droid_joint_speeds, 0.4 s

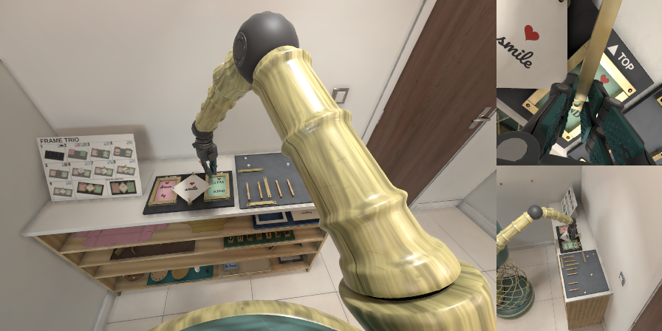R joints 123 -12 18 78 -13 -45 1, 834 67 109, -1 -1 -100, 47 -88 0, 15. Torso joints 714. Base. Head -9 40. Camera 134 -13 721, 75 -11 -65, -15 -99 0

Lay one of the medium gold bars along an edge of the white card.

[-0.01, 0.02, 0.12, 0.07, -0.17, 0.07, -0.37, 1.00, 0.000, 0.000, 0.000, 0.000, 0.00, 0.00]
